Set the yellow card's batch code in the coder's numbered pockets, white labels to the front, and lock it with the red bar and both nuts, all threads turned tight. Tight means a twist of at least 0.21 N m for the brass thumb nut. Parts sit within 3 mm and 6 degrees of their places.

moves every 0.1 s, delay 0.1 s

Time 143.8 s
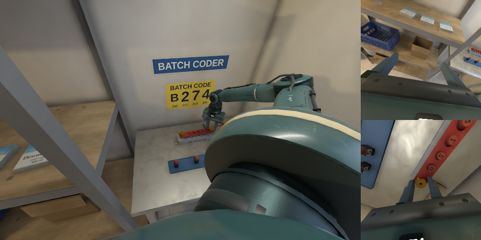C538 R546632393501600500407501536034e582542337 L392562202470549581593497536110e447595136 E451539

R499500500500449501500
R500500500500467501500
hold
hold
hold
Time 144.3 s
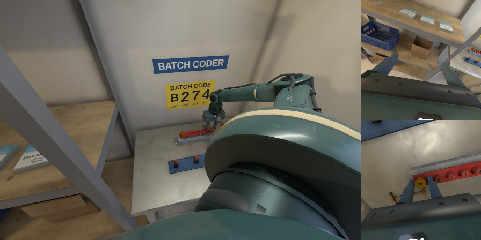C538 R546632393500600500402500478034e582542337 L392562202470549581593497536110e447595136 E451539

R500500500500500499492
hold
hold
R500500500500500501492
hold
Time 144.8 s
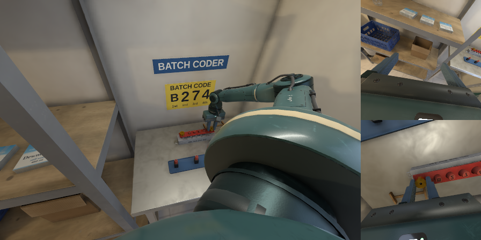C538 R546632393501600500403501478026e582542337 L392562202470549581593497536110e447595136 E451539

R500500500500500500492
R500500500500512500500
R500500500500533500500
R500500500500548500500
R500500500500554500500
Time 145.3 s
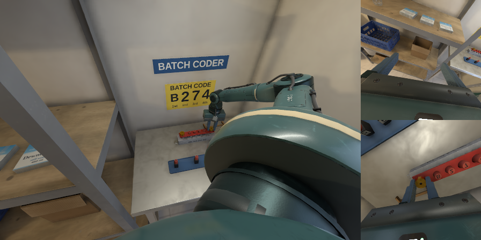C538 R546632393501600500401500517025e582542337 L392562202470549581593497536110e447595136 E451539

R500500500500555500500
R500500500500554500500
R500500500500554500500
R500500500500555499500
R500500500500555499500
